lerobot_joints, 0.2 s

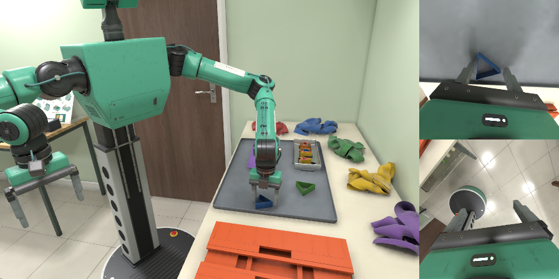R joints 14 86 -18 132 -95 89 -137, 382 -410 280, 0 0 -100, 0 -100 0, 110. L joints 64 38 -96 90 68 -69 -13, 570 203 30, 0 0 -100, 94 35 0, 69. Torso joints 761. Base. Camera 1008 -503 640, -65 65 -39, 73 69 -7
{"right_j1.pos": 13.8, "right_j2.pos": 86.4, "right_j3.pos": -17.8, "right_j4.pos": 132.4, "right_j5.pos": -95.2, "right_j6.pos": 89.4, "right_j7.pos": -136.6, "right_grip.pos": 100, "left_j1.pos": 64.4, "left_j2.pos": 38.2, "left_j3.pos": -95.8, "left_j4.pos": 90.1, "left_j5.pos": 68.4, "left_j6.pos": -68.9, "left_j7.pos": -12.6, "left_grip.pos": 63, "t1.pos": 761.0, "forward.pos": 0.0, "left.pos": 0.0, "turn_left.pos": 0.0}

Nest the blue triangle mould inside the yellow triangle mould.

{"right_j1.pos": 13.9, "right_j2.pos": 86.4, "right_j3.pos": -17.8, "right_j4.pos": 132.3, "right_j5.pos": -95.2, "right_j6.pos": 89.5, "right_j7.pos": -136.7, "right_grip.pos": 100, "left_j1.pos": 64.5, "left_j2.pos": 38.2, "left_j3.pos": -95.8, "left_j4.pos": 90.1, "left_j5.pos": 68.5, "left_j6.pos": -68.9, "left_j7.pos": -13.1, "left_grip.pos": 48, "t1.pos": 760.9, "forward.pos": 0.0, "left.pos": -0.1, "turn_left.pos": 0.0}
